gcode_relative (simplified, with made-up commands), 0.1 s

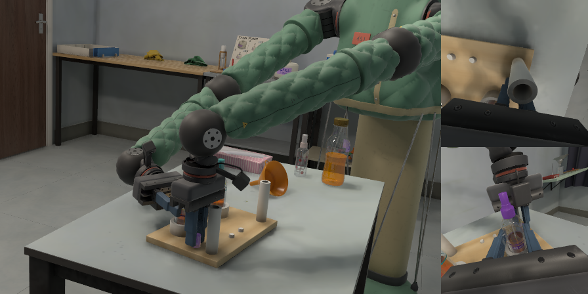R 1047 77 68, 15 98 -14, 99 -15 0, 35. L 1073 137 34, -1 0 -100, 99 11 -1, 15. Base. Camera 1727 756 449, -73 -64 -25, -67 73 9

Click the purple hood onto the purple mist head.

T1 G91 G1 X0.0 Y0.0 Z0.0 A0.0 B0.0 C0.0 S32.5
T2 G91 G1 X0.0 Y-0.6 Z3.0 A-0.1 B0.2 C0.0 S10.4
